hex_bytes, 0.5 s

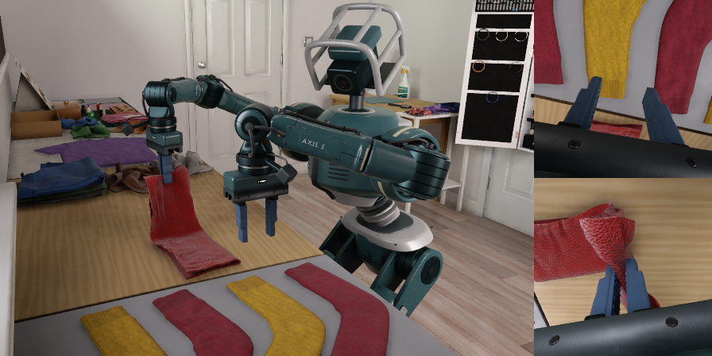R -250 370 1164, 1 100 0, -59 1 81, 8. L -16 373 842, 2 100 -1, -89 1 -46, 46. Base. Camera 1337, 0 30 95, 100 -1 0

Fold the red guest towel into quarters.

8025F58886CD806806F5E80080080080080080093F800800800
